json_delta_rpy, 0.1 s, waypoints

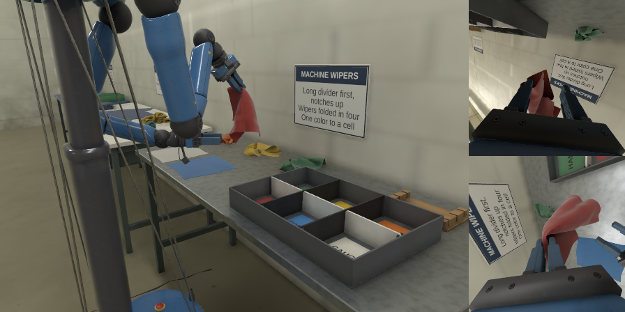R 446 -20 388, 62 0 -78, -78 1 -62, 12. L 368 34 192, 82 -57 -3, 57 82 0, 55. Base. Camera -264 -1117 512, 50 82 -29, 85 -53 -5

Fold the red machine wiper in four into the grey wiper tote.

{"right": {"position": {"x": -0.2, "y": 0.0, "z": -0.2}, "rotation": {"roll": -0.3, "pitch": 0.6, "yaw": 0.3}, "grip": 0.09}, "left": {"position": {"x": 8.9, "y": -7.6, "z": -0.2}}, "base": {"forward": 0.0, "left": -0.1, "turn_left": 0.0}}
